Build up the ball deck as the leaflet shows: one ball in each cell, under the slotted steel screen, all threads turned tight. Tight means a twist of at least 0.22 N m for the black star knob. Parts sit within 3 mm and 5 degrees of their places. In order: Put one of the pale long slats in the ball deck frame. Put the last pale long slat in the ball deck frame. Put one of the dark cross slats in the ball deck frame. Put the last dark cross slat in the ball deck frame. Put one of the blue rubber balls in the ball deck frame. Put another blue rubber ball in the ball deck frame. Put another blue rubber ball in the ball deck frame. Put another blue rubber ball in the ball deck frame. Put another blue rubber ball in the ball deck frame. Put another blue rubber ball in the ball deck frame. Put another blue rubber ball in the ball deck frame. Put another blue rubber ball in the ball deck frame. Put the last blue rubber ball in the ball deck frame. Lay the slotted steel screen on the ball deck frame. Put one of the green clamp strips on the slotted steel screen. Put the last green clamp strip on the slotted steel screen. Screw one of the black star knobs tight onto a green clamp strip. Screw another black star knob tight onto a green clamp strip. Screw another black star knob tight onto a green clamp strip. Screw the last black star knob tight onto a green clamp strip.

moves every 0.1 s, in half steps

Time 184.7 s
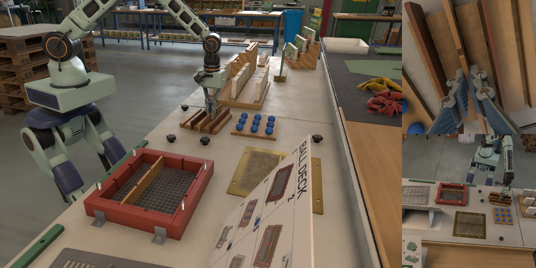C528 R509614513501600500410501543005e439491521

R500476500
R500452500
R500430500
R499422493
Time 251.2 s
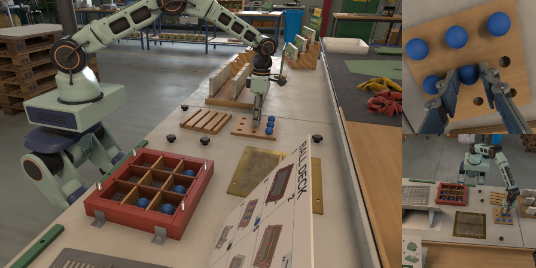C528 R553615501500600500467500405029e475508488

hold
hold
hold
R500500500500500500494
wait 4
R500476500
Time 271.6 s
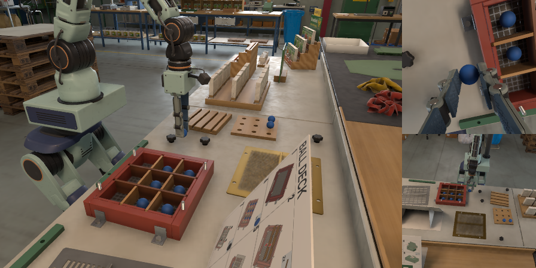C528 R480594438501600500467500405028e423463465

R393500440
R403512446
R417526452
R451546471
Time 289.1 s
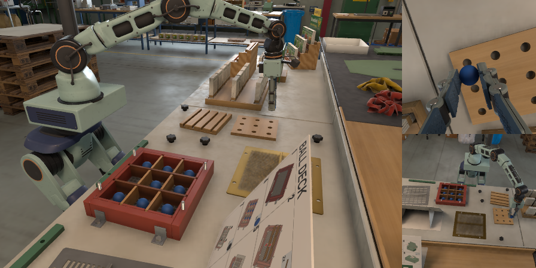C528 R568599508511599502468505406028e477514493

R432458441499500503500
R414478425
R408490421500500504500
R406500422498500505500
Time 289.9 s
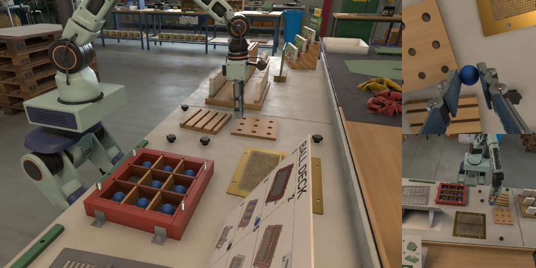C528 R529595474508600502467504406028e452478477

R407500419498500505500
R408498421
R410498420500500504500
R407498419498500505500
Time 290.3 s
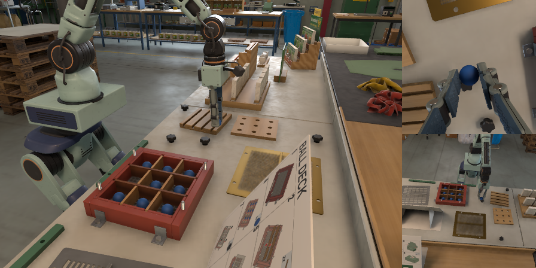C528 R508595457506600501467503406028e439470470

R409500418
R410500420500500504500
R409498418500500504500
R410498420
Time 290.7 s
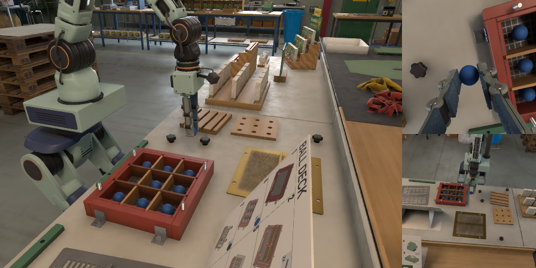C528 R488595439504600501467503405028e428465465

R407500419497500504500
R407500419498500505500
R406498418
R409498418
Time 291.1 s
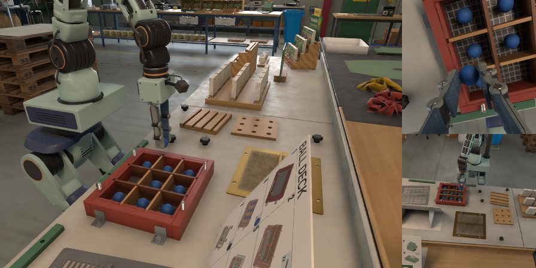C528 R468595422503600501467502405028e420463462

R411502422499500503500
R418514427497500504500
R432530441
R459550465499500503500
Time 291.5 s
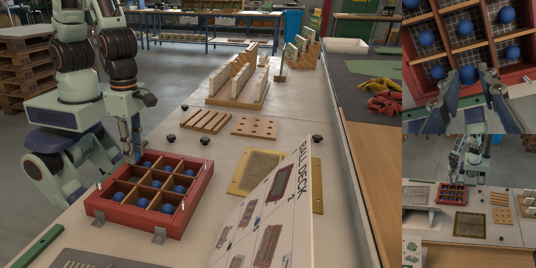C528 R451599408502600500467501405028e416463456

R486564487499500503500
R500566500
R501560502
R501548502
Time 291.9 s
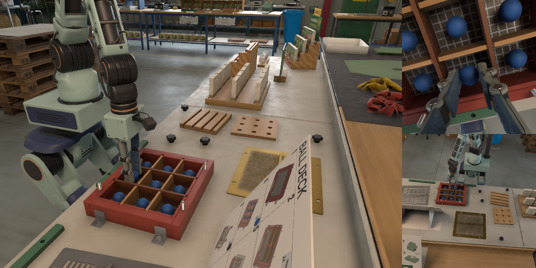C528 R451613407500600500467500405028e424469447

R500530500
R498514501
hold
R501500502
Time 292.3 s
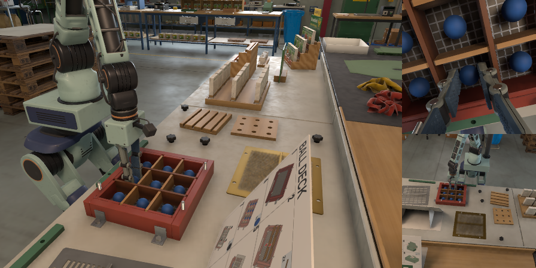C528 R451616407500600500467500405028e426470445

hold
R500500500500500500510
R500500500500500500504
hold
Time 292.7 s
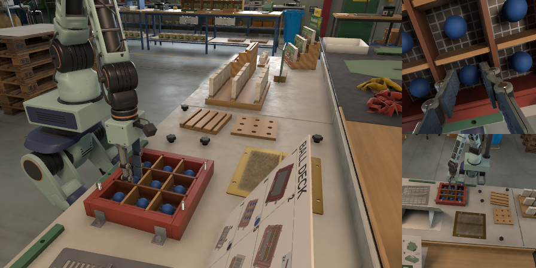C528 R451616407500600500467500405037e426470445

hold
hold
hold
hold
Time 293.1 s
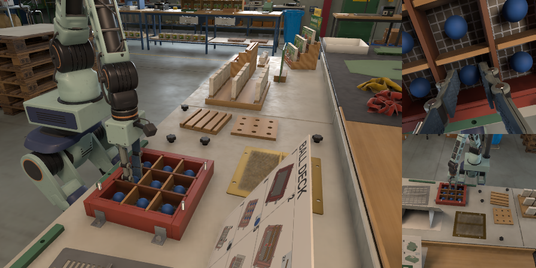C528 R451616407500600500467500405032e426470445

hold
R500490500
R500478500
R499458498
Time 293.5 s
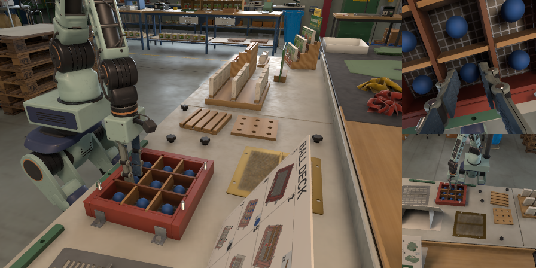C528 R451612408500600500467500405032e425469446

R499442494500502500500
R498432474500512500500
R499436449500524500500
R497464414500538500500
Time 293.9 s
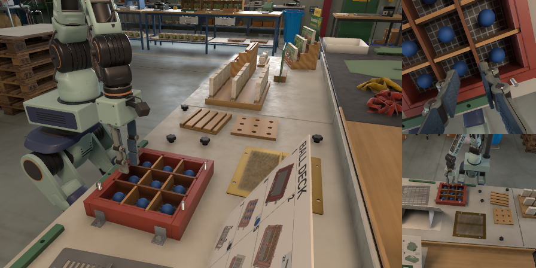C528 R450599400501600499456500410032e419465452

R495490384501552502500
R494504373503556501500
R495504370500558500500
R493504371497558499500
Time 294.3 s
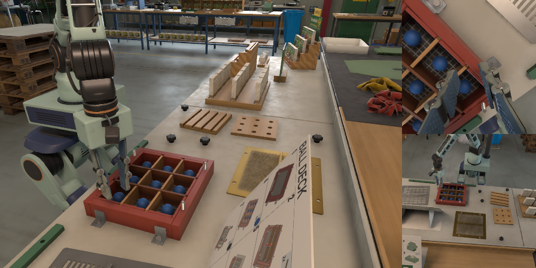C528 R449599372500600501423501436032e425473439

R493504371497560499500
R493504371500560500500
R494504373500558500500
R494504373497556499500
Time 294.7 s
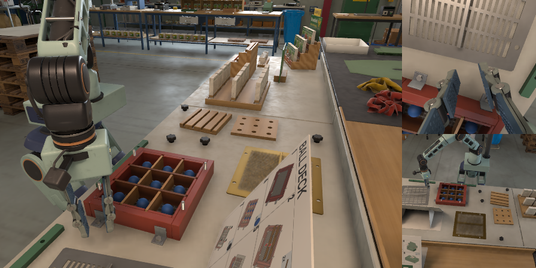C528 R447599344500600502403501476032e431488422

R492504374496556500500
R495504379497556499500
R494506386497552499500
R495512415497538499500
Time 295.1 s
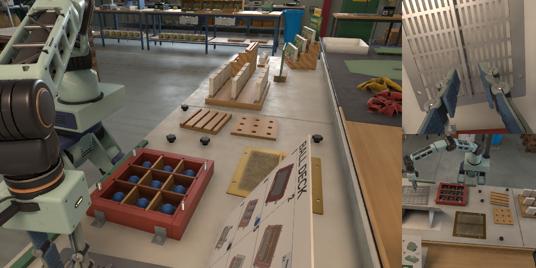C528 R445600320500600501401500515032e430510405

R499518449497522499500
R501512475497510499500
hold
hold
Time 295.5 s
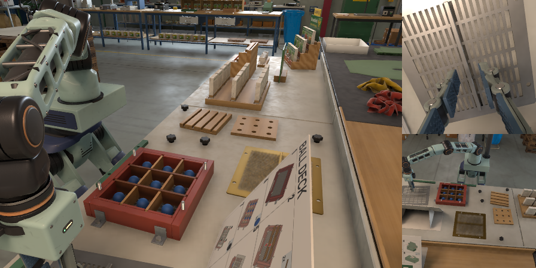C528 R445602315500600501403500522032e428519400

hold
R505524502
R510548502500498500500
R510562502
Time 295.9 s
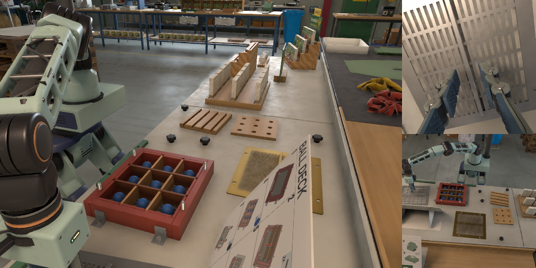C528 R446609315500600500402500521032e429521400

R505558502
R501550502
R500540500
R499520498497498499500
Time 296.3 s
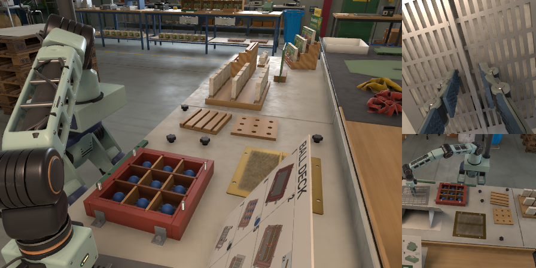C528 R447619315501600500402500521032e430526398

R500506500
R501502502500500500500
R500502500500500500468
R500502500500500500500
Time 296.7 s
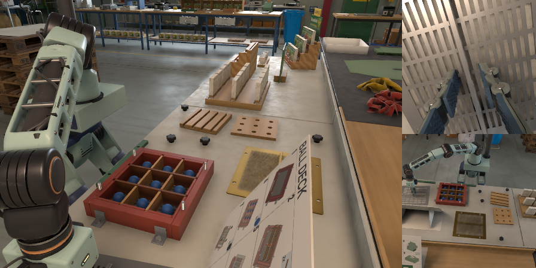C528 R447619315501600499402501520030e430525399

hold
hold
hold
hold
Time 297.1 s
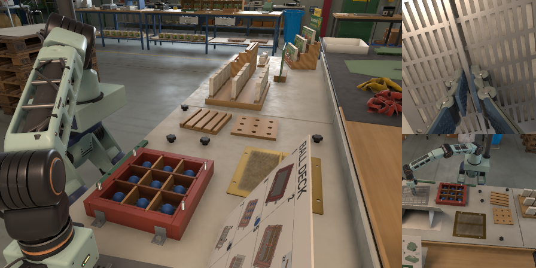C528 R447619315501600500402501521008e430526399

hold
hold
R500476500
R500452500
R501432497500500500500
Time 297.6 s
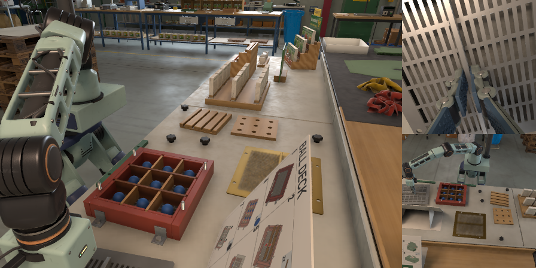C528 R447613315501600500402501521008e430523399

R501426502
R503424514
R507428537500502500500
R517454572
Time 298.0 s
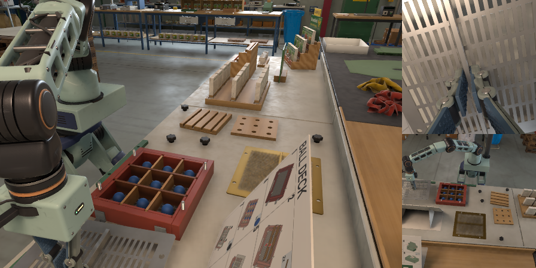C528 R448598321501600499402501522008e430512404

R524480604501504502500
R528494621501504502500
R528494625503504501500
R526496626503506501500
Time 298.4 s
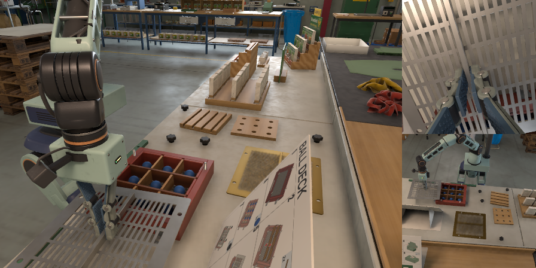C528 R454597346501600499403501525008e436491422

R526496621503506501500
R527498623503504501500
R526498621503504501500
R527496623503504501500
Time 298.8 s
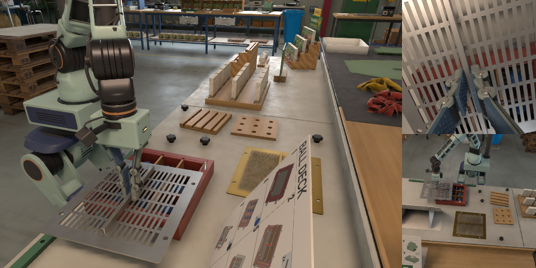C528 R460597373501600499404501529008e437478440

R528496625503504501500
R525496620503504501500
R523498607503504501500
R519508580
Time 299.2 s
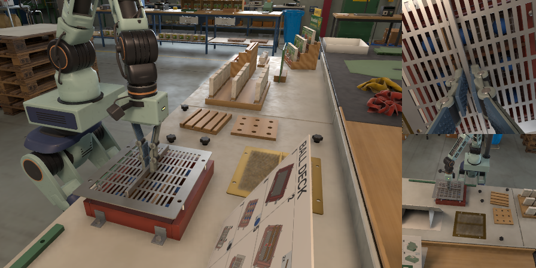C528 R466597398501600499405501532008e434470455

R511518548502502499500e510498520
R504514521e510502506
R501504506
hold
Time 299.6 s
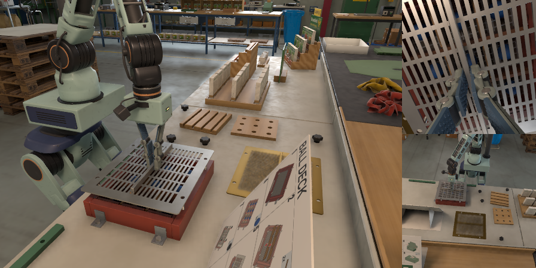C528 R467600402501600500406501533008e435470458

hold
R500508500
R499520503
R499526503
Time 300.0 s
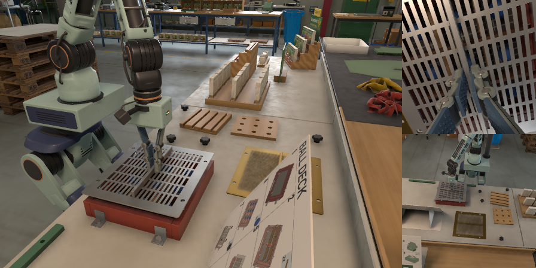C528 R467603402501600500406501533008e437471457

R500524500
R500524500
R501522502
R498512501
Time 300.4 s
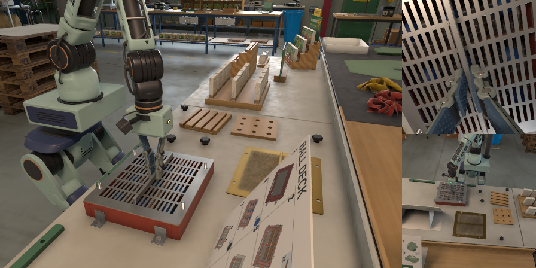C528 R467608402501600500406501533008e439473455

hold
hold
R500504500501500502522
hold
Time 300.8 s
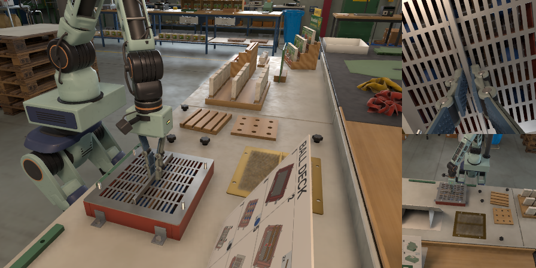C528 R467608402500600500406500533012e440473454

hold
hold
hold
hold
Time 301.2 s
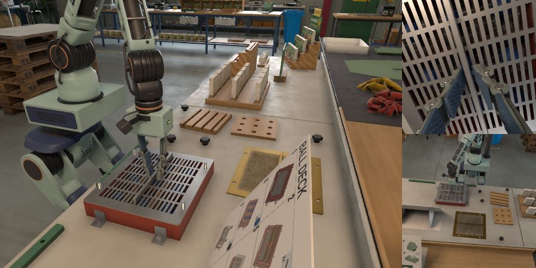C528 R467608402500600500406500533027e440473454

hold
hold
R500480500
R497458504
R485444523
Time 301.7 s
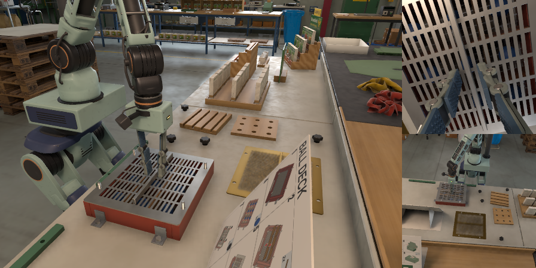C528 R467604402500600500406500533030e437471457

R469450549500498500505
R452470578
R443496594500500500505
R441508595
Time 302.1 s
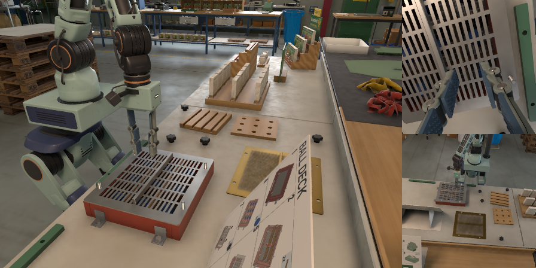C528 R458597418501600500405501532036e423463467

R443508592
R456506572
R467504550
R482502527
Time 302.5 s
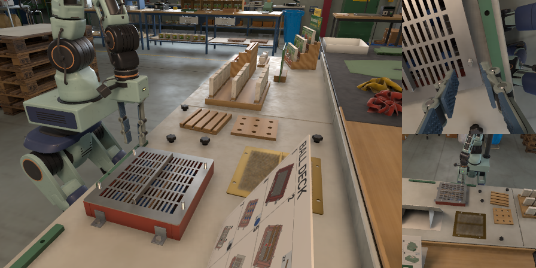C528 R448599434501600500405501532036e410459472

hold
hold
hold
B499500500
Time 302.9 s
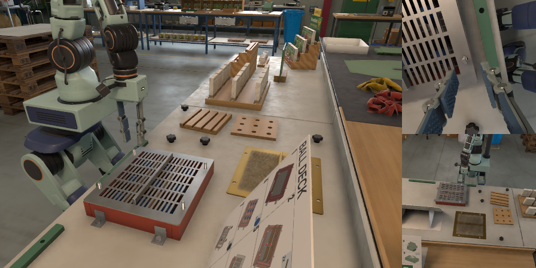C528 R447599435501600500405501532036e409459472

B491505500
B480513500
B470520500
B469520500
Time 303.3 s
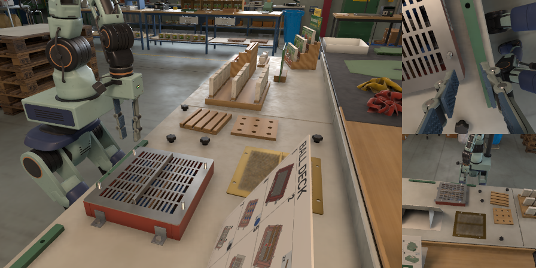C528 R441599442501600501405500532036e404459479

B477515500
B490507500
hold
hold
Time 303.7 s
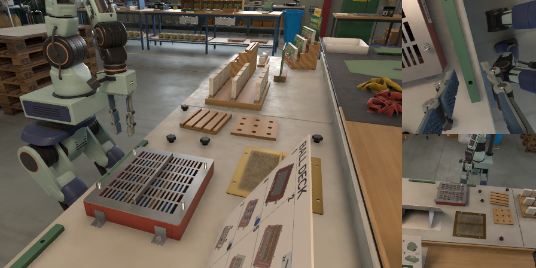C528 R437599448501600500405501532036e399459485

hold
hold
R499502498500500500497
R496516484498500496497
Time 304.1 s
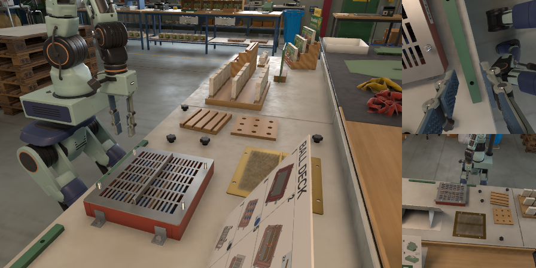C528 R437599447501600500405501532036e400459484

R493532468496500493496
R493542463496502493500
R496546471497502495500
R496548484
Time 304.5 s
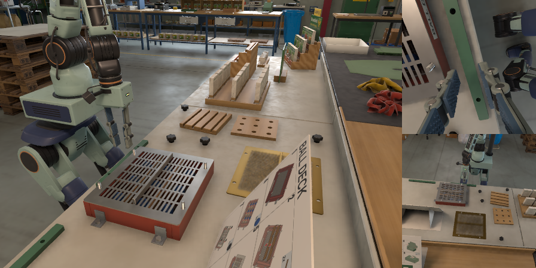C528 R436607441505600498406506533032e409462479

R499548494
R502544499
R503540501500500500500
R501530502503500505500
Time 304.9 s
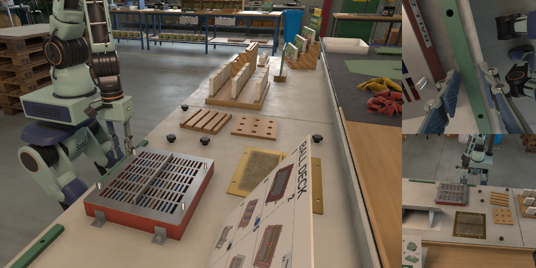C528 R436618440505600498406505533032e418466471

R500516500505500509500
R500506500502500508500
hold
hold
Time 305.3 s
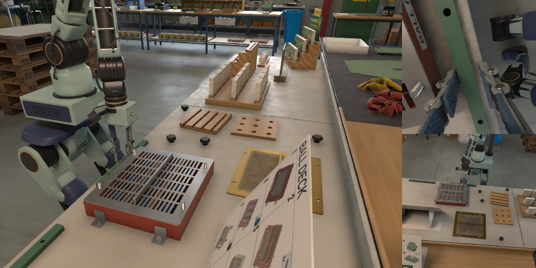C528 R436620440500600500406500533032e423469471

R499500498500500500468
R500500500
hold
hold
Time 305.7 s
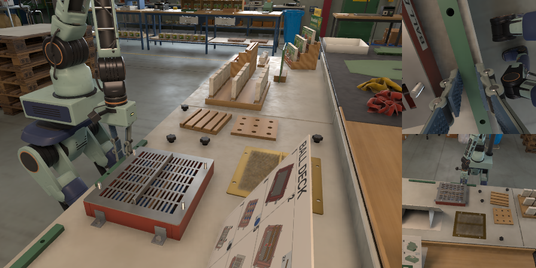C528 R436620440500600500406500533022e423469471

hold
hold
R500480500
R500458500
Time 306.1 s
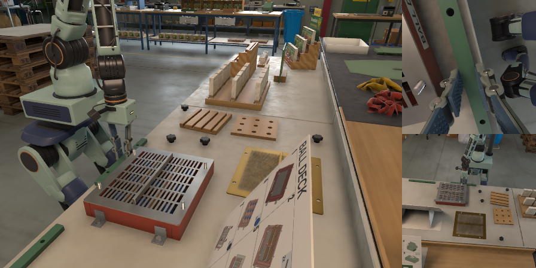C528 R436617440500600500406500533022e422468472

R500436500
R500426496
R504422482500500500500
R507428465
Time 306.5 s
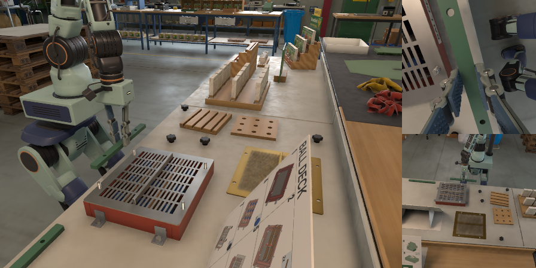C528 R436601438501600500406501533022e409461481

R510452432
R514478408
R517494401
R514500410
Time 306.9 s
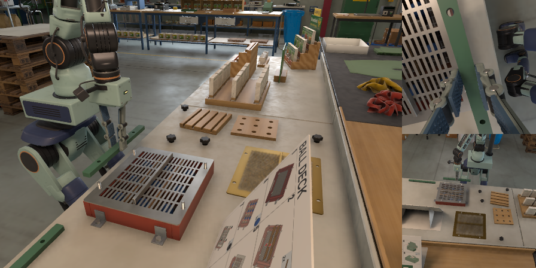C528 R439596419500600501406500533022e414463476

R508512437
R506520463
R503516485
hold
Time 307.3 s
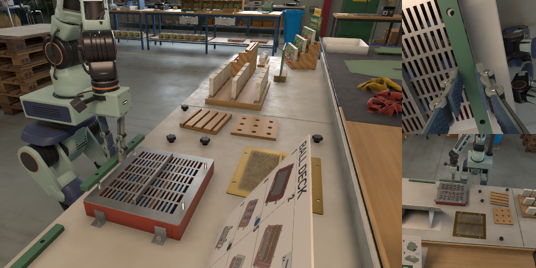C528 R440599411500600500406500533022e420467470

hold
hold
R498510501
R498520501498498501500
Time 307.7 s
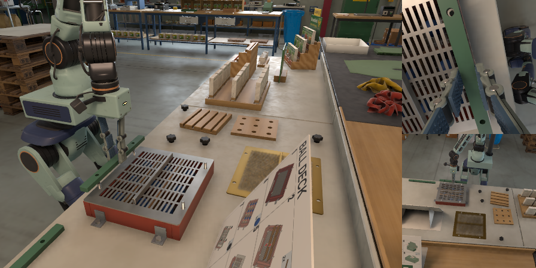C528 R440601411500600500406500533022e421468470

R500526500
R500524500
R498524501
R500520500
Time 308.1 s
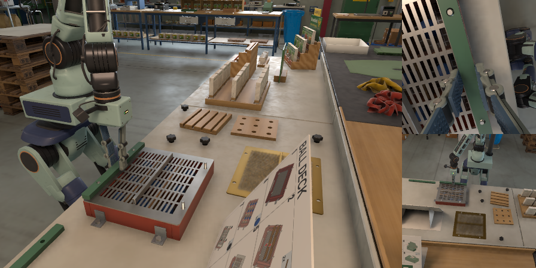C528 R440606411500600499405500532022e424470467

R500512500
hold
hold
R500502500500500500514
hold
